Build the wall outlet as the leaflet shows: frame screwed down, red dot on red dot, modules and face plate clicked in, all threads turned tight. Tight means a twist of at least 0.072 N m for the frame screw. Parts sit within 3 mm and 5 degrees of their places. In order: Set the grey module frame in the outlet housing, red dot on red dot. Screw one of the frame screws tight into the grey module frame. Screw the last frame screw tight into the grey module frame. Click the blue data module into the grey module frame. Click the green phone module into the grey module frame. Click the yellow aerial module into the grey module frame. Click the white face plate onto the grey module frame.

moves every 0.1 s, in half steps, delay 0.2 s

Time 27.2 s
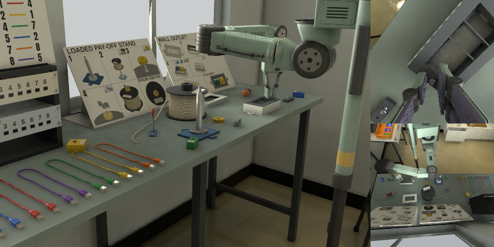C518 R592599669500600500401500486015e523537610

R505500505500376500500
R502500507500378500500e505494505
R500500506500376500500
R500500506500374500500
R500500506500374500500
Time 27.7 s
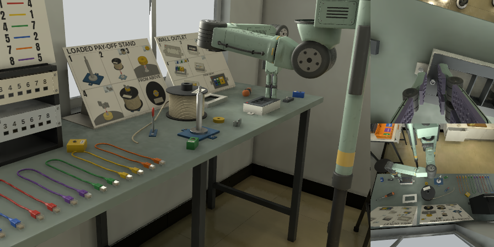C518 R593599670500600500478500402015e525534611

R498500506500378500500
R495500505500378500500
R495498505502376501500
R495500503500376500500e497492495
R494500500500376500500
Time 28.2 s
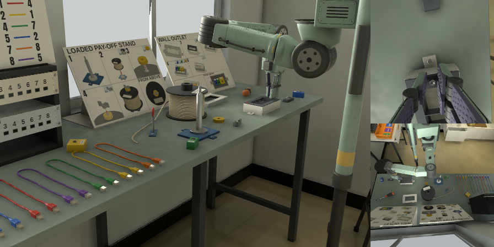C518 R593599671500600499571500429015e526530611

R494500500500378500500
R494500498500376500500
R494500498500376500500
R493500496500378500500
R495500495500374500500
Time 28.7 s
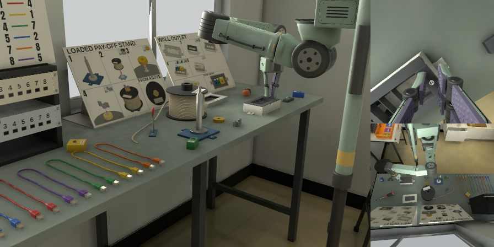C518 R591599672500600500594500534015e526526610

R498500493500376500500
R499500496500376500500
R500500494500376500500
R502500494500384500500e505480497
R501502496500428500500
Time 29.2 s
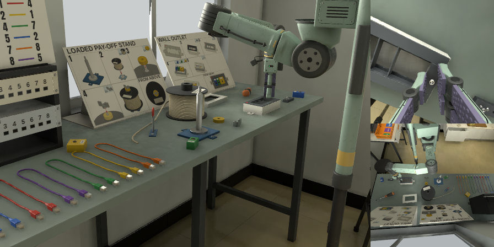C518 R590599670500600500512500599015e526520609

R501506498
hold
hold
R500502500500500500500
R500498500500500500492
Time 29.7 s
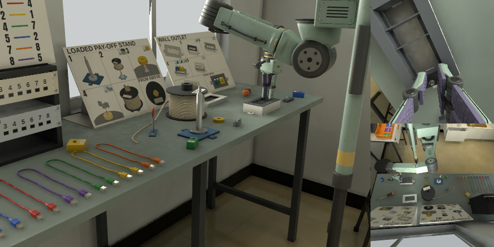C518 R590599669500600500458500591015e527517608

R500498500500500500492
R500498500500500500484
hold
R500500500
hold
hold
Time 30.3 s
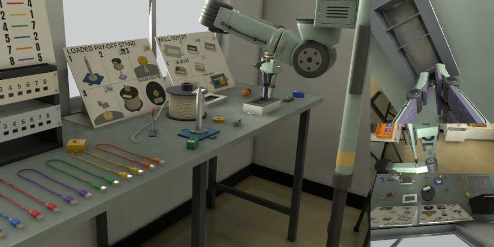C518 R590599669500600500458500591008e527517608

hold
R500500500500508500500
R499500502500550500500
R498500506500594500500
R500500506500616500500
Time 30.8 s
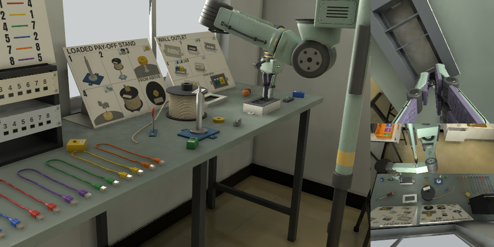C518 R590599669500600500463500593007e527517608

R500500506500622500500
R502500507500624500500
R505500505500622500500
R505500505500624500500
R505500503501624498500
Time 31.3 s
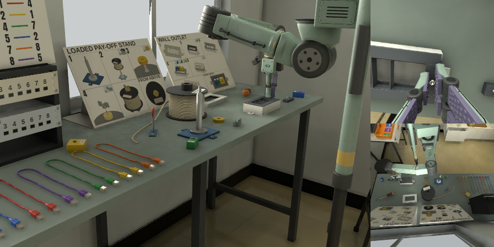C518 R591599671500600499563501577007e526523609

R506500502501622498500
R506500502501624498500e497526503
R506500500500624500500
R507500498500624500500
R505500497500622500500
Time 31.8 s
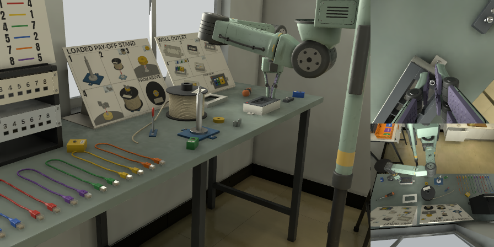C518 R592599671500600500597500477007e526528611

R505500495500624500500
R503500495500626500500
R503500495498624499500
R502500494498620499500
R500500494498622499500
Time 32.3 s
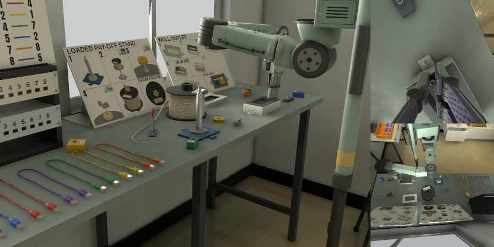C518 R593599670500600500522500402007e525532611

R498500493500622500500
R497500495500624500500
R495500497498626499500e495520497
R495500497498624499500
R494500498500624500500
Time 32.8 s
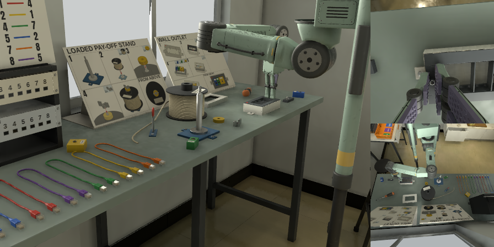C518 R593599669500600500423500436007e524535610

R494500498500622500500
R494500500500622500500
R495500503500616500500
R498500501500576500500
R500500500500528500510
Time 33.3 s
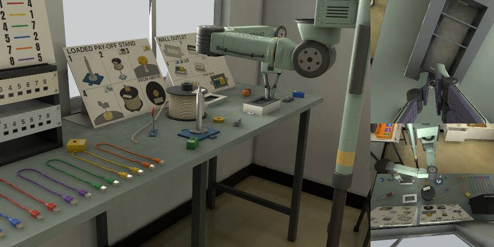C518 R591599669500600500409500541007e523538609

R500500500500504500508
hold
hold
R500500500500492500500
R502498499500450500500
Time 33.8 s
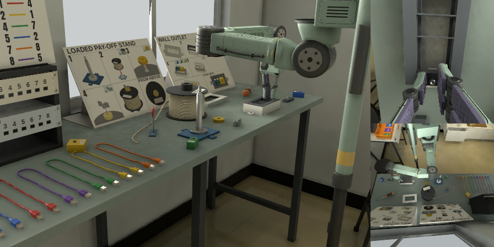C518 R591599669500600500420500560015e523538609

R505496497500406500500
R507498498500380500500
R506500500500376500500e505498505
R506500502500378500500
R505500503500378500500
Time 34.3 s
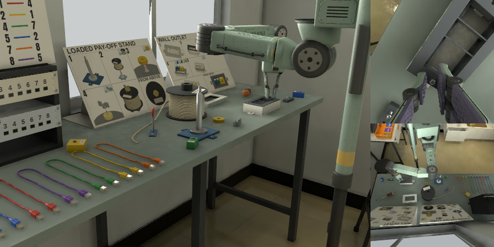C518 R592599668500600500400500497015e523537609

R505500503500378500500
R505500505500376500500
R502500507500376500500
R500500506500376500500
R500500506500376500500
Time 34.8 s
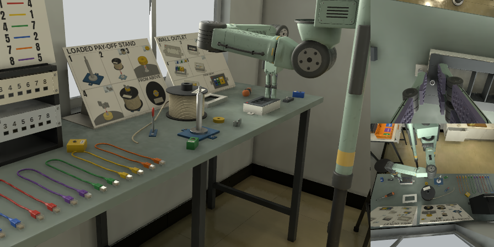C518 R593599669500600500458500409015e524535611

R500500506500376500500
R498500506500378500500
R497498505502378501500e501490498
R495498505502376501500
R493500502500376500500
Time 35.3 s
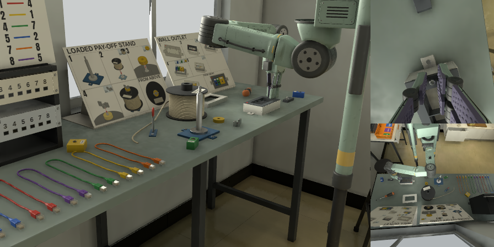C518 R593599671500600500563500422015e526531611

R494500500500378500500
R494500500500376500500
R494500498500378500500
R492500498500378500500
R495500497500378500500
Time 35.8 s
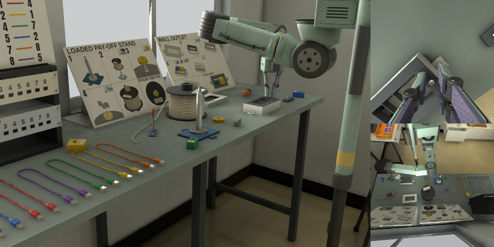C518 R592599672500600500597500523015e526527611

R495500495500378500500
R497500495500378500500e500484494
R498500493500376500500
R500500494500378500500
R502498494500386500500
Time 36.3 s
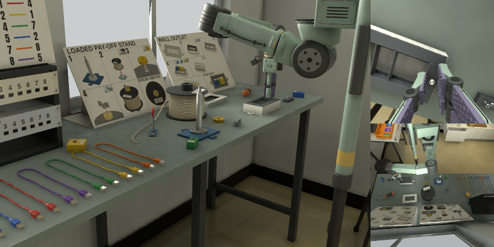C518 R590599670500600500523500597015e526521609

R501500496500426500500
R501500498500472500500
hold
hold
R502502501
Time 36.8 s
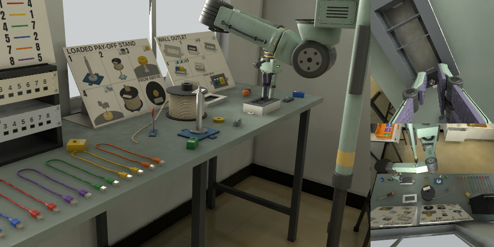C518 R590599669500600500458500591015e527516608

R502504501500500500484
hold
hold
hold
hold
hold
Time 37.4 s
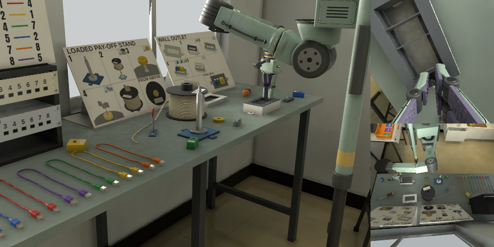C518 R591599669500600500458500591008e527517608

R500500500500508500500
R499500502500550500500
R498500506500596500500
R498500506500616500500
R500500506500622500500
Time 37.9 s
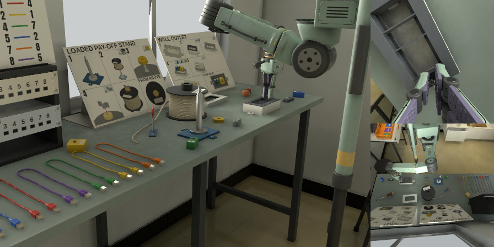C518 R590599670500600500471500596008e527518608

R502500507500622500500
R502500507500624500500
R505500505501622498500
R505500505501620498500
R505500503502624499500
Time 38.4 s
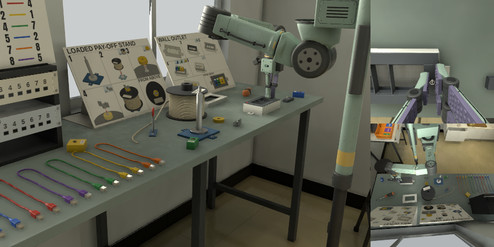C518 R591599671500600499572501569008e526524610

R508500502502626501500e497524503
R508500502500626500500
R506500500500624500500
R507500498501622498500
R505500497501622498500
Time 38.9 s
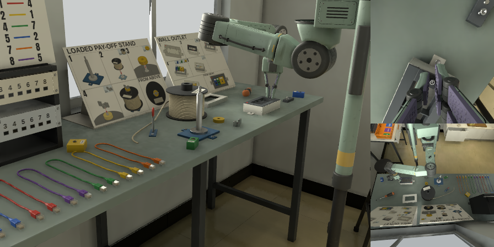C518 R592600671499600500594501466008e526529611

R505500497501622498500
R503500495500624500500
R503500495500624500500
R502500494500624500500
R500500494498624499500
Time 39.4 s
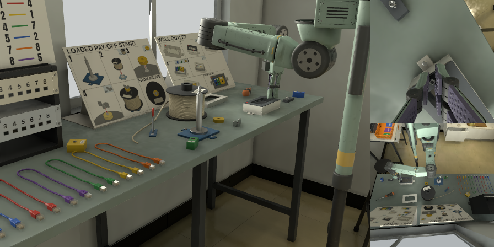C518 R593600670500600500512500401008e525532611

R499500496498626499500
R497500495498626499500
R497500497500622500500
R495500497500624500500e497516497
R494500498500626500500
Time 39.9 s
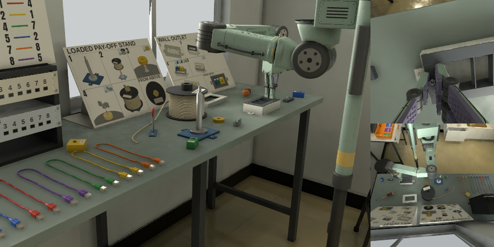C518 R592600669500600500411500455008e524536610

R494500500500622500500
R496500501500616500500
R498500501500572500500
R498500499500528500510
R500500500500506500507
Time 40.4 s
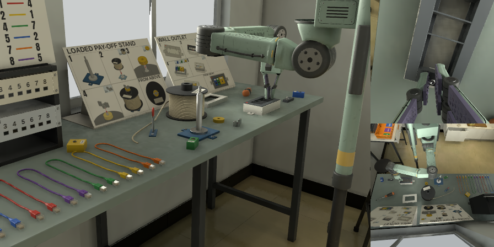C518 R591600669500600500417500556008e523538609

hold
R500500500
R500500500500490500500
R502498499500450500500
R505496497500406500500
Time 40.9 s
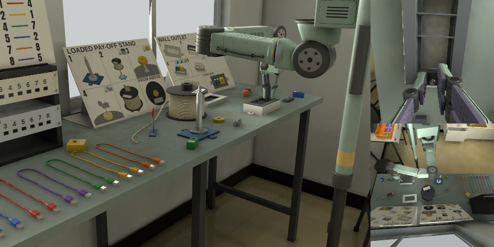C518 R591599669500600500421500561015e523538609

R507496498500382500500
R506498500500376500500e505494505
R506500502500374500500
R505500503500378500500
R505500503500376500500
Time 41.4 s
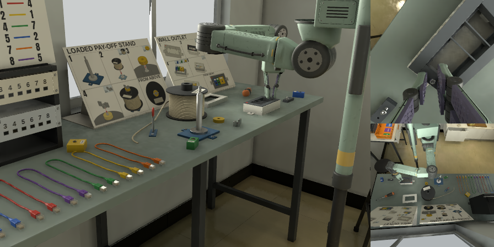C518 R592599668500600500401500486015e523536609

R505500505500378500500
R502500507500378500500
R502500507501376498500
R500500506501374498500
R498500506500376500500e502492501
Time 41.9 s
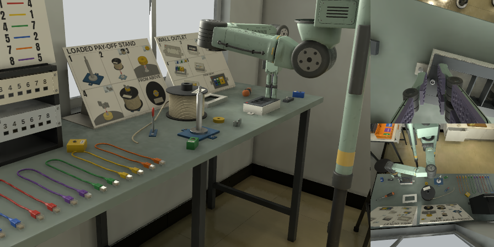C518 R593599670500600500479500402015e525532611

R497500505500376500500
R497500505500374500500
R495498505500376500500
R495500503500378500500
R494500500500378500500
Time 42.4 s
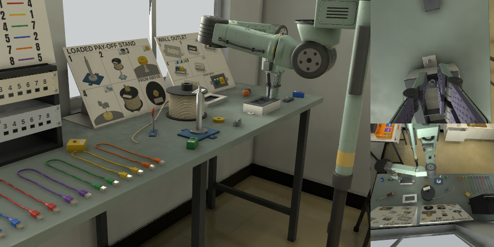C518 R593599671500600500572500430015e526530611

R494500500500376500500
R494500498500378500500e501484496
R494500498500378500500
R495500497500376500500
R495500495500378500500
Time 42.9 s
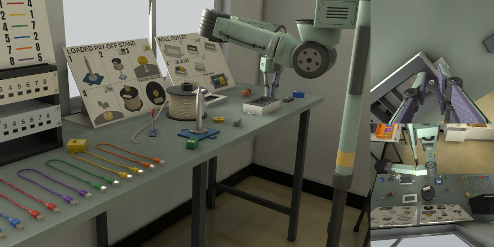C518 R591599671500600500590500544015e526524610

R495500495500376500500e502480494
R498500493500374500500
R502500494500376500500
R502500494500386500500
R501500496500426500500
